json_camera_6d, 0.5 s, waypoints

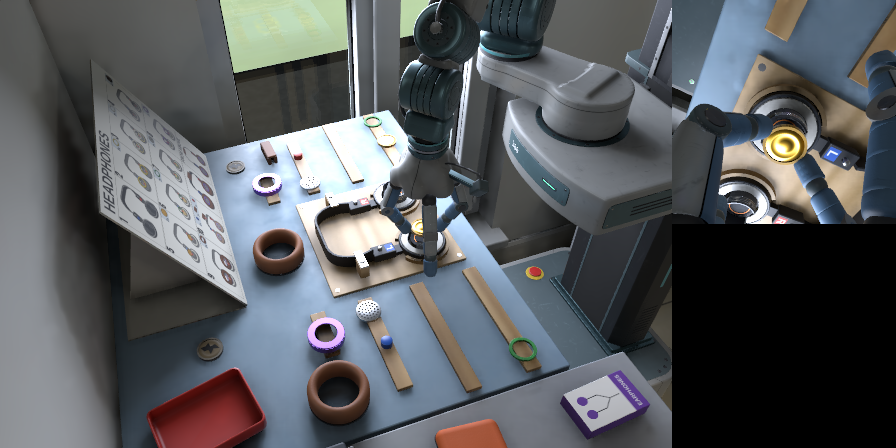R 146 0 1015, 6 71 70, -100 5 3, 35, tips 0 -27 157, 99 0 156, 0 27 157, -98 0 155. Camera 768, -5 -71 -70
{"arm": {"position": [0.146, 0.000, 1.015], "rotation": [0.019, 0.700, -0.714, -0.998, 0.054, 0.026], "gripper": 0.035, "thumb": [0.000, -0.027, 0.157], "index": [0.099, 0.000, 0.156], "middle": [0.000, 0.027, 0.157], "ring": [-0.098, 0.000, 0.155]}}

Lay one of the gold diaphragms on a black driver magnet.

{"arm": {"position": [0.147, 0.006, 1.022], "rotation": [0.019, 0.701, -0.713, -0.998, 0.052, 0.025], "gripper": 0.021, "thumb": [0.000, -0.021, 0.155], "index": [0.099, 0.000, 0.156], "middle": [0.000, 0.017, 0.154], "ring": [-0.098, 0.000, 0.155]}}
